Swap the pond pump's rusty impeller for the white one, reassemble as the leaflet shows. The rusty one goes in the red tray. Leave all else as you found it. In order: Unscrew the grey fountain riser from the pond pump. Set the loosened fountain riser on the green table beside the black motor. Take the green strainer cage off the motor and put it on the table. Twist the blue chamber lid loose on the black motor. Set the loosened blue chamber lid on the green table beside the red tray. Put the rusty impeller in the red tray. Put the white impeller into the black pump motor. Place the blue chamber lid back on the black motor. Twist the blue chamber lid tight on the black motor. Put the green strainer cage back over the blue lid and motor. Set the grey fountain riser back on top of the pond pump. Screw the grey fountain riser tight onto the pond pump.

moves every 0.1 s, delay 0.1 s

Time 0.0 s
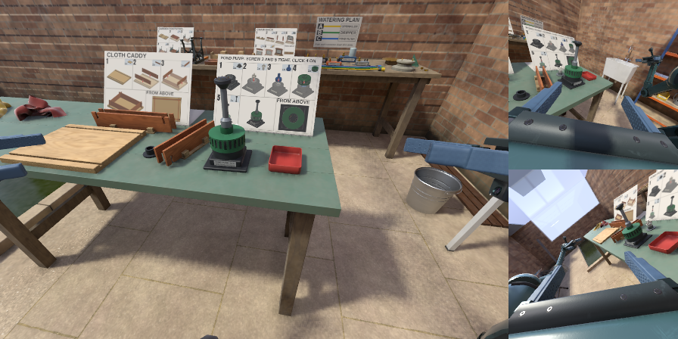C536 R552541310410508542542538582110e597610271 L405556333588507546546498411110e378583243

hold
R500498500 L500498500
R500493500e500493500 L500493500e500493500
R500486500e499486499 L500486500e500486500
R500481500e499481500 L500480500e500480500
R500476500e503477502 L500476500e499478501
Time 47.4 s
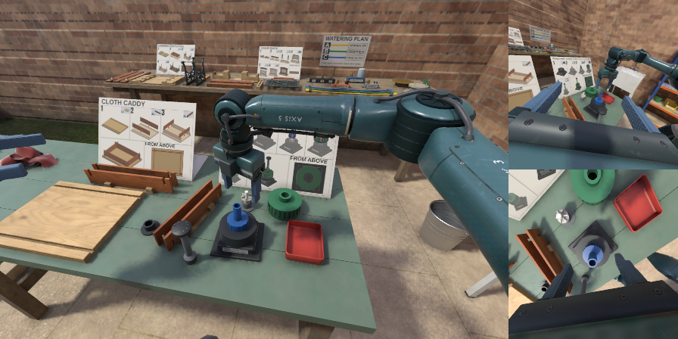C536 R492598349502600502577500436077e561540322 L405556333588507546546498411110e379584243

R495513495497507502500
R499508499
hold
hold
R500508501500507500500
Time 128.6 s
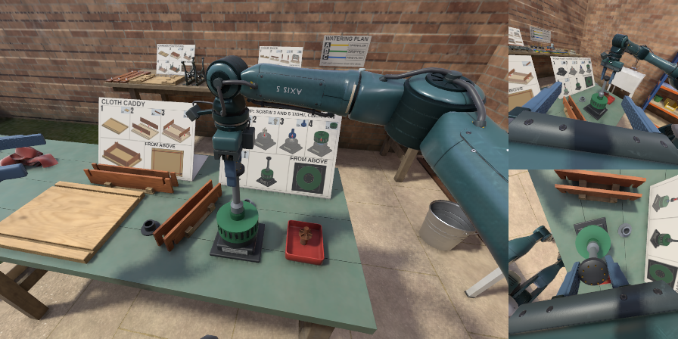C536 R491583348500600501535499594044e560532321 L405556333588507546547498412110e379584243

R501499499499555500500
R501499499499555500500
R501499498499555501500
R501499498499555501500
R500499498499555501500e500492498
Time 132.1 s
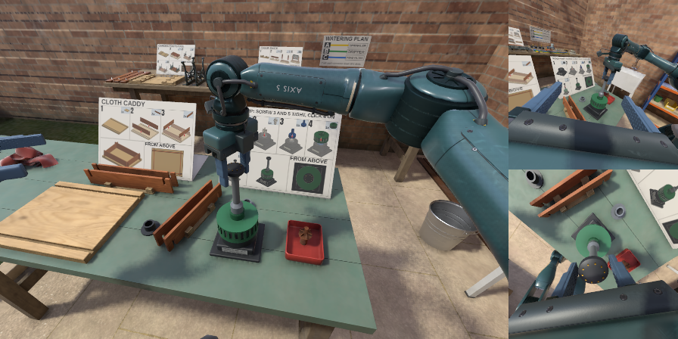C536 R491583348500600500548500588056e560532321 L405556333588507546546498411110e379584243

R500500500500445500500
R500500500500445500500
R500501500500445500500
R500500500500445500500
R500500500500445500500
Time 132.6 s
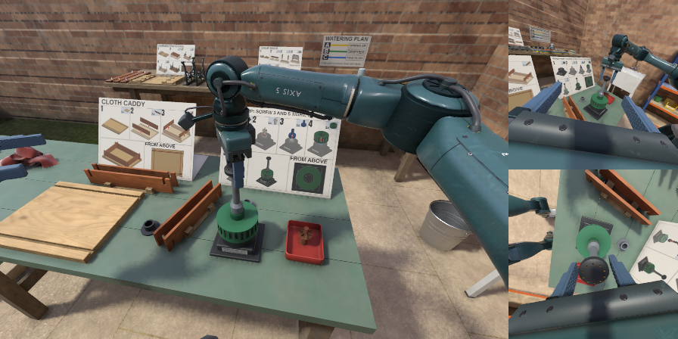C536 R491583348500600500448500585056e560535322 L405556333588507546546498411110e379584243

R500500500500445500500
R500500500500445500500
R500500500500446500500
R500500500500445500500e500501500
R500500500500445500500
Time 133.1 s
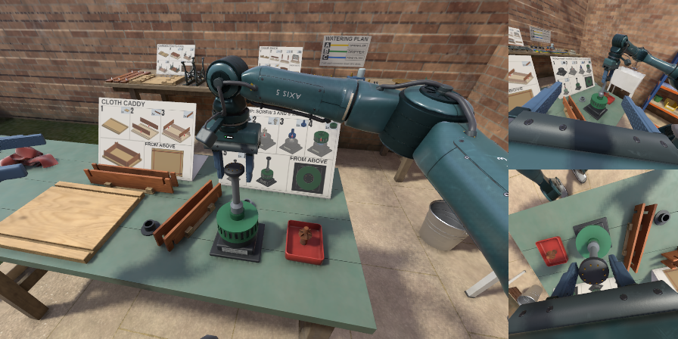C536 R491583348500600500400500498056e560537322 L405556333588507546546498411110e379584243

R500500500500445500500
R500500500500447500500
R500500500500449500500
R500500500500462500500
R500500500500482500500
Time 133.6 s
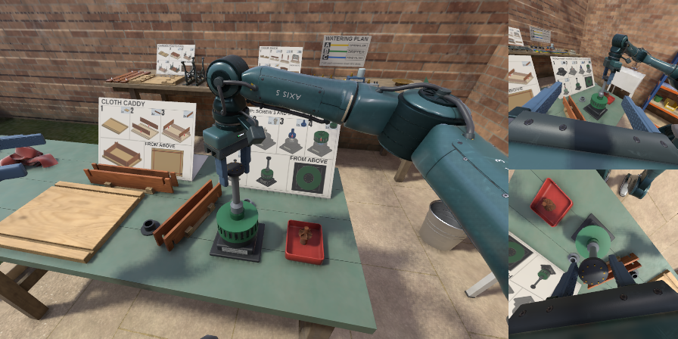C536 R491583348500600500438500422056e560538322 L405556333588507546546498411110e378584243

hold
hold
R500500500500501500475
hold
R500500500500500500500
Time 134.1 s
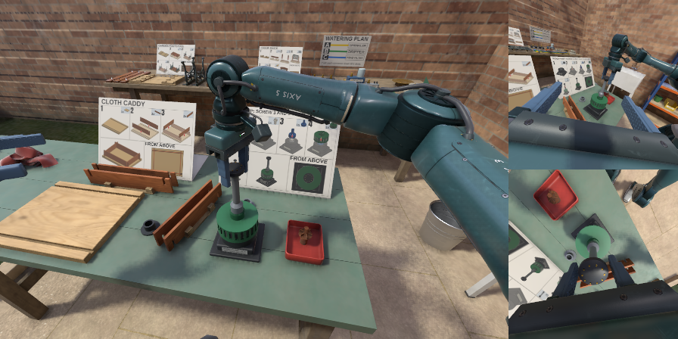C536 R491583348500600500444500417046e560538322 L405556333588507546546498411110e378584243

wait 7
R500501500
hold
hold
R500501500500511500500
R500501500500525500500
R500501500500539500500
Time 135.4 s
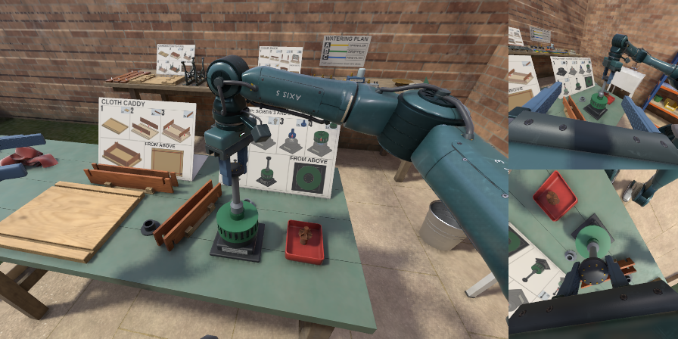C536 R491583348500600500435500424044e560538322 L405556333588507546546498411110e378584243

R500501500500549500500e501494499
R500501500500554500500
R500501500500555500500
R500501500500555500500
R501501500499555500500
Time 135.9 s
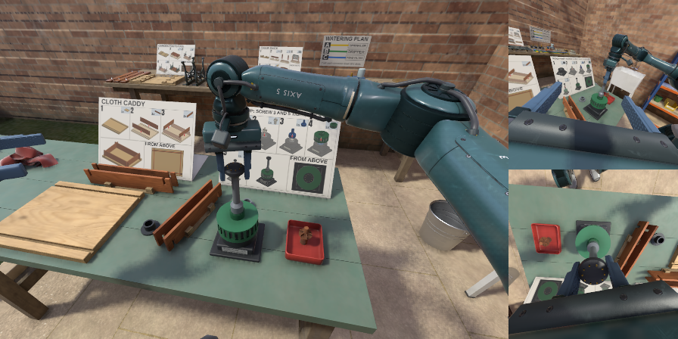C536 R491583348500600500400500509044e560536322 L405556333588507546546498411110e379584243

R501501500499555500500
R501501500499555499500
R501501500499555499500
R501501500499555500500
R501501500499555500500
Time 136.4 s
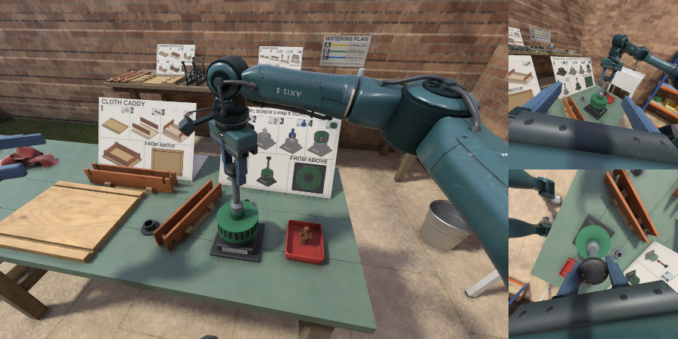C536 R491583348500600500458500591044e560534322 L405556333588507546546498411110e379584243

R501501500499555500500
R501501499499555500500e500493499
R501501499499555500500
R501501499499554500500
R501501499499555500500
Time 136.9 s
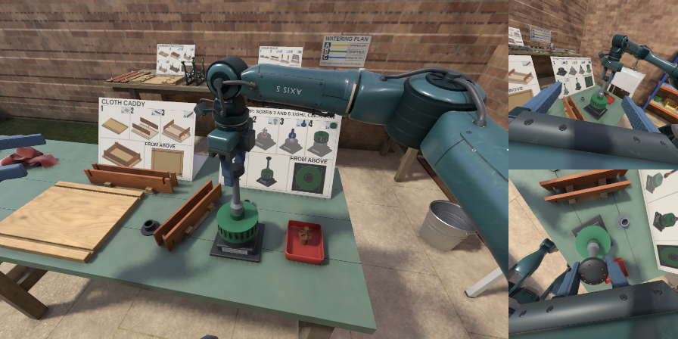C536 R491583349500600500558500582044e560532321 L405556333588507546546498411110e379584243

R501501499499555500500
R501501499499555500500
R500501499499555500500
R500501499499555501500
R500501499499555501500
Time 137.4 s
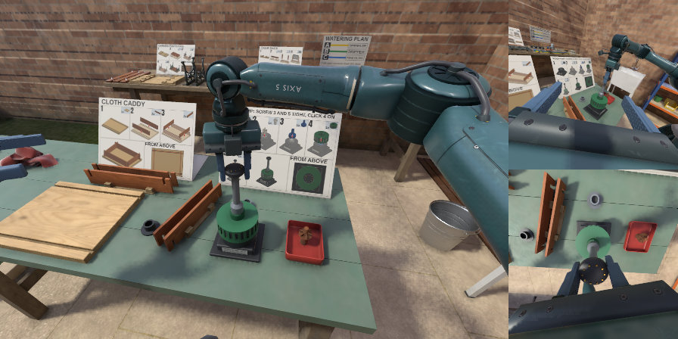C536 R491583349501600500600499491044e560529320 L405556333588507546546498411110e379584243

R500501499500553501500e500492498
R500501499500544501500
R499501499500534501500
R499501499500533501500
R499501499500534501500
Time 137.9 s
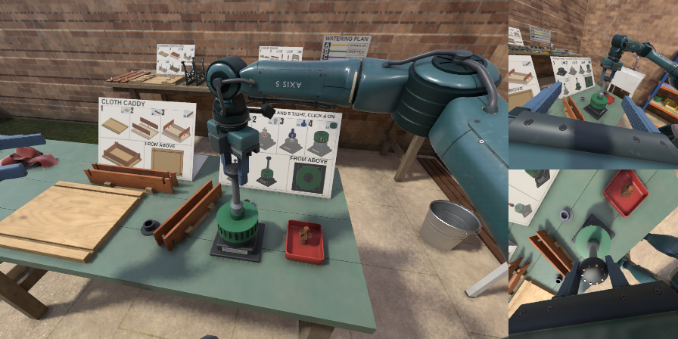C536 R491583348501600500560499420044e560526320 L405556333588507546546498411110e378584243

R499501499500530501500
R500500500500524500500
R502500500500516500500
R501500500500508500500
hold
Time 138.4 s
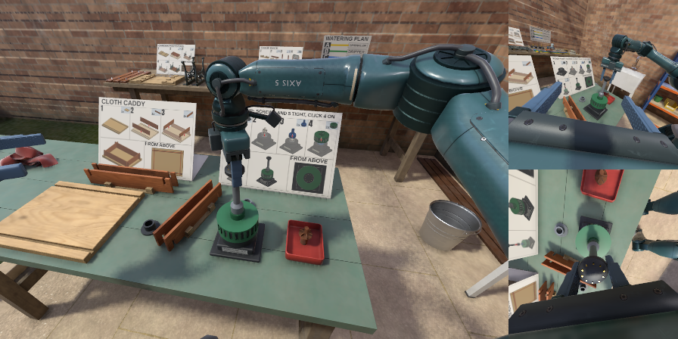C536 R491583348500600500526500403044e560525319 L405556333588507546546498411110e379584243

hold
R501500500500503500522
hold
hold
R500500500
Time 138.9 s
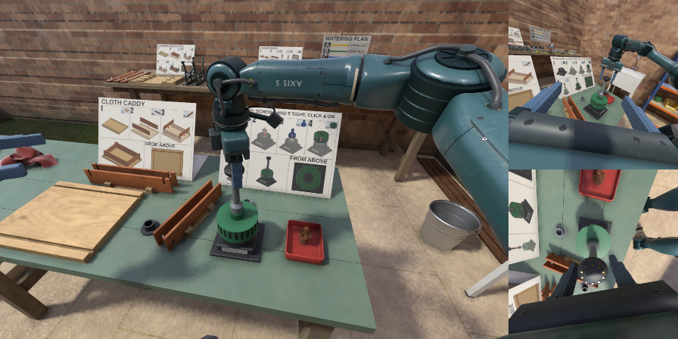C536 R491583348500600500524500403061e560525319 L405556333588507546546498411110e378584243

hold
hold
R500495500500498500500
R500487500500495500500
R500477500500490500500
R500466499500485500500
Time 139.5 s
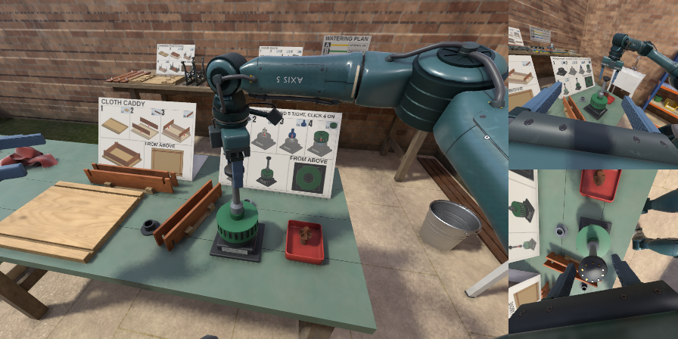C536 R491580348500600500528500404066e560523319 L405556333588507546546498411110e378584243

R502465497502483501514
R504472494506484502500
R506480491509486503500
R507485490512488505500
R507489490513489506500
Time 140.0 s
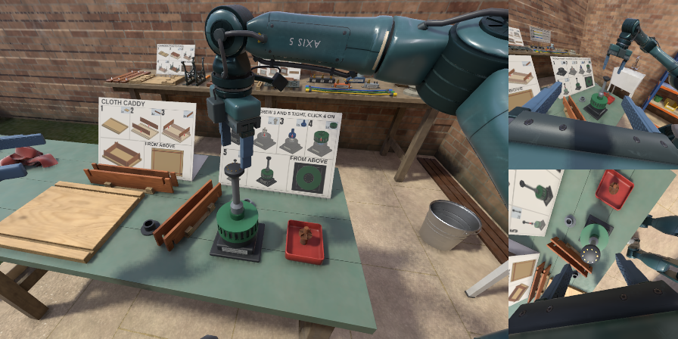C536 R493565345495599510555511417080e568516315 L405556333588507546546498411110e379584243

R507491489513489507500
R506493490511491506500
R505495492508494504500
R503497495505496502500
hold
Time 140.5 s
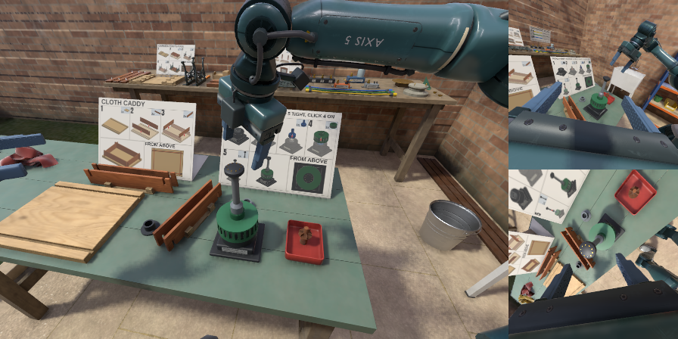C536 R496561340482594528565533431080e580516312 L405556333588507546546498411110e378584243

hold
hold
hold
hold
hold
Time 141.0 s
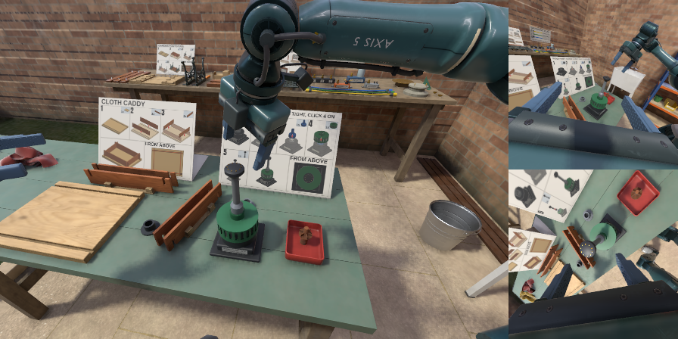C536 R496560340482594529565533432080e580515312 L405556333588507546546498411110e378584243

hold
hold
hold
hold
hold
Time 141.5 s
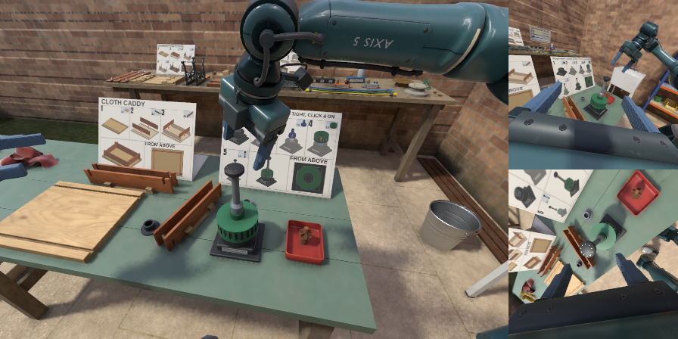C536 R496561340482594529565533432080e580516312 L405556333588507546546498411110e378584243

done
